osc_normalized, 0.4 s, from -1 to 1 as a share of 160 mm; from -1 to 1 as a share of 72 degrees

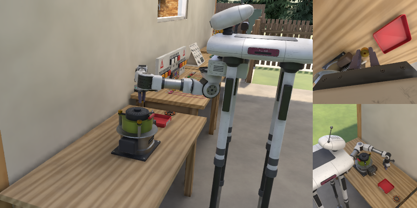R 728 -175 199, 0 0 -100, -39 -92 0, 23. Base. Camera -17 1576 850, 32 -89 -33, -94 -35 3

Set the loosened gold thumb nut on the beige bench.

[0.324, -0.424, -0.444, 0.001, -0.003, -0.538, 0.78, 0.000, 0.000, 0.000]
